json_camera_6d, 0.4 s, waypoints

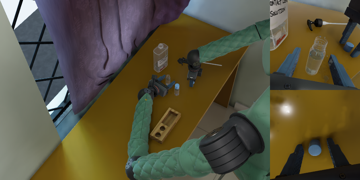R 327 -51 2266, 5 57 82, 32 -79 53, 48. L 189 -56 2257, 64 -43 64, 76 51 -40, 58. Base. Camera 1860, -5 -57 -82
{"right": {"position": [0.327, -0.051, 2.266], "rotation": [-0.947, -0.234, 0.222, 0.318, -0.786, 0.530], "gripper": 0.048}, "left": {"position": [0.189, -0.056, 2.257], "rotation": [0.155, -0.742, -0.653, 0.757, 0.514, -0.404], "gripper": 0.058}, "base": [0.000, 0.000, 0.000]}

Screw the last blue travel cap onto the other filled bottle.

{"right": {"position": [0.327, -0.051, 2.266], "rotation": [-0.947, -0.234, 0.222, 0.318, -0.785, 0.532], "gripper": 0.011}, "left": {"position": [0.189, -0.056, 2.257], "rotation": [0.156, -0.742, -0.652, 0.757, 0.514, -0.404], "gripper": 0.021}, "base": [0.000, 0.000, 0.000]}
